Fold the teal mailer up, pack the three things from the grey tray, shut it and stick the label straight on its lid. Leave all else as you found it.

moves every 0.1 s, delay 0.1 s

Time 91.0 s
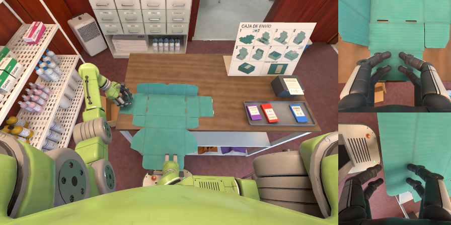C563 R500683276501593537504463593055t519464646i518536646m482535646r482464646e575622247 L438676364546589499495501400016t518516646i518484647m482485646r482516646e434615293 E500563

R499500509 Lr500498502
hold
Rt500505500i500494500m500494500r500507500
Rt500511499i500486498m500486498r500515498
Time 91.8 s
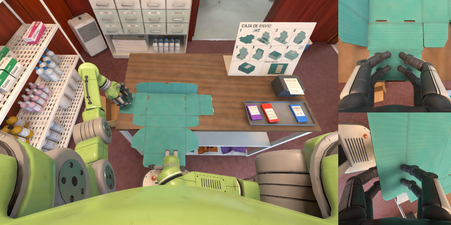C563 R500673281500592539504461592030t519473645i518518643m482518643r482481643e575621246 L438675364546589499495501400016t518516646i518484647m482484646r482515646e434614293 E500563

R500444517508501498500t500503501i500501502m500501502r500499502
R500444518509501499500t500491502i500514503m500514502r500487502 Lr500502502
R500448519510500499500t500485502i500517502m500516502r500484502
R499468514507500499500t500485501
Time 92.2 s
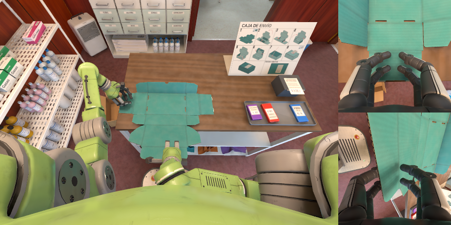C563 R501650287501587549504451587040t519470647i518526646m482526646r482474646e572617246 L438675364546589499495501400016t518516646i518484647m482484646r482515646e434614293 E500563

R499489507r500493500 Lr500502502
Rt500497499
Rt500500499 Lr500503502
Rt500502499 L499501502500500500500
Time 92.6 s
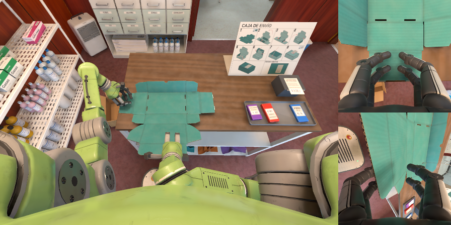C563 R501644289502585553504447584062t519457647i518536646m482535647r482464647e571616247 L438675364546589499495501400016t518516646i518484647m482484646r482515646e434614292 E500563

Rt500504500 Lm500497502
Rt500505500
Rt500505500 Lm500501500r500502501
Rt500505500
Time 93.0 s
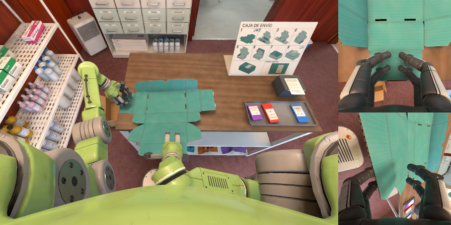C563 R501644289502585553504447585059t519461646i518536646m482535647r482464647e572616245 L438674363546589499496501400016t518516646i518484647m482483648r482517648e434614291 E500563

R500494502501500500500 L500505496m500501499
R499479510505500500500t499503500e488509500 L500512493499500498500e500502498
R498465520509501499500e490509501 L500516491e499507496
R499458528511501499500t500502500 L500516491r500502501
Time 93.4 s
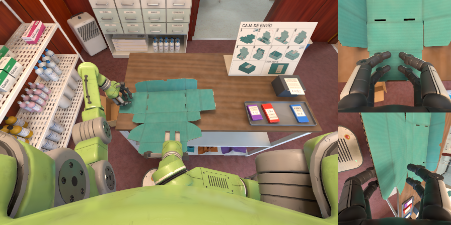C563 R501638292502582557504443582056t518464647i518536646m482535647r482464647e568618246 L438674364547588499496502400016t518516646i518484647m482482647r482515646e434613292 E500563

R500456534512501499500t500502500 Lm500503500r500504502
R500459539513500499500
R500462543514500499500t500503500 Lm500505500r500506502
R500467547513500499500 Lm500506500r500506503
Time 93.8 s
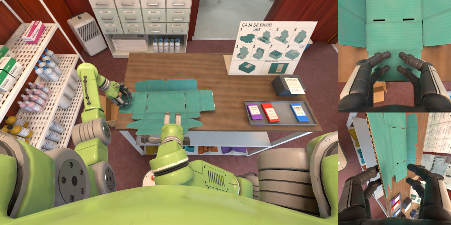C563 R501620307503571570503430571056t518464647i518536646m482535647r482464647e558620246 L438674363546589500496503400016t518516646i518484647m482480646r482513646e434614291 E500563

R500472550511500500500 Lm500507500r500507503
R500477553509500500500
R501482555508500499500 Lm500507500r500507503
R501487557506500499500t501501499 Lm500508500r500508503
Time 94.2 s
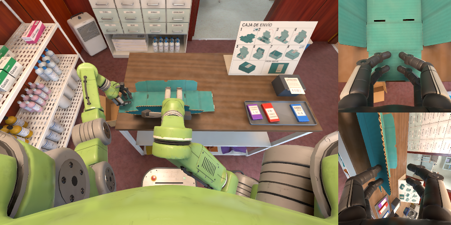C563 R502609327504561579503421561055t518465647i518536646m482535647r482464647e547622250 L438674363546589501496503400016t518516646i518484647m482481646r482514646e434614291 E500563

R500493558505499500500
R500499558504499501500 Lm500508500r500508504
R500505558t500501500 Lm500508500
R500510557503500500500 Lm500508500
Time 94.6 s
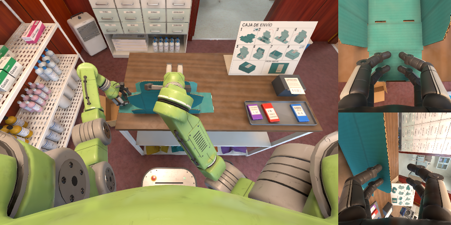C563 R503606351504557582503418557055t519465646i518536646m482535647r482464647e539622259 L438674364546589501496503400016t518516646i518484647m482482647r482515646e434614291 E500563

R500516556
R500522554503499500500t500500501 Lm500509499r500508503
R501526552
R500531549502499500500t500499500
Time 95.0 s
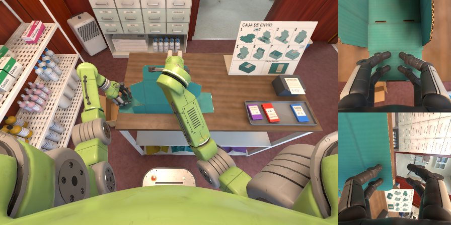C563 R504613373504555584503416555054t519466647i518536646m482535647r482464647e535623269 L438674364546589501496503400016t518516646i518484647m482483647r482516646e434614291 E500563

R500532544t499498500
R499531535 Lm500508498r500508503
R499528528501500501500
R498528524 Lm500508498
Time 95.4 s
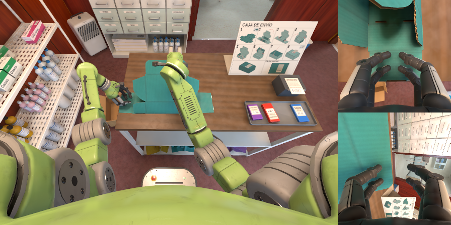C563 R505624390504554584502416554055t518464647i518536646m482535647r482464647e534624276 L438674363546589501496503400016t518516646i518484647m482484647r482516646e434614291 E500563

R498524520t500499500
R498515511 Lr500509504
Lm500505499
Lr500510505
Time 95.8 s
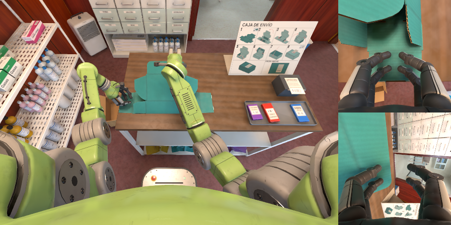C563 R506631397504553585503415553056t518464647i518536646m482535647r482464647e533624278 L438674363546589500496502400016t518516646i518484647m482486646r482515646e434614291 E500563

Rt501499500
R498502500 Lm500503500r500511505
hold
R497502502 Lm500501500r500513505
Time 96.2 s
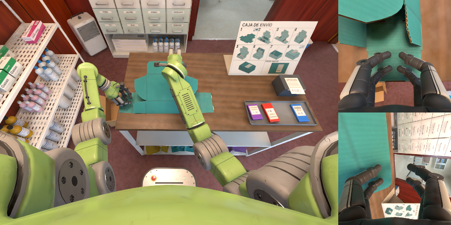C563 R505632397504553585503415553055t519464646i518536646m482535647r482464647e533624278 L438674363546589500496502400016t518516646i518484647m482487646r482514645e434614291 E500563

R496503502
R496502502 Lm500500501r500514506
Lm500499501
Lr500515506
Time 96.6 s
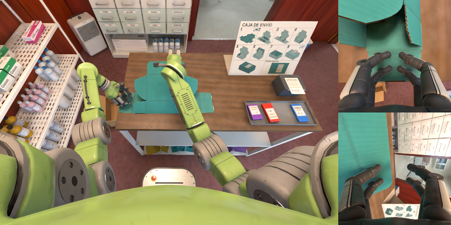C563 R505632397504553585503415553056t519464646i518536646m482535647r482464647e533624279 L438674363546589500496502400016t518516646i518484647m482487646r482514645e434614291 E500563

Rt499499500 Lm500498501r500516506
R498499499
R498488488 Lm500497501r500517506
R498475475t500499501 Lm500496502r500518506
R498468467
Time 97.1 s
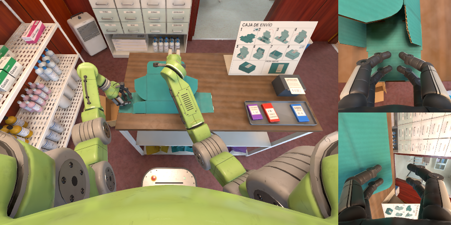C563 R504629394504553585503415553056t518464646i518536646m482535647r482464647e534624276 L438674363546589499495501400016t518516646i518484647m482487646r482513646e434613291 E500563

R496467465 Lm500495502r500519506
R497468463499500499500 Lm500494502
R497469462t500501500 Lr500520506
R497468464498500500500 Lm500493502r500521506
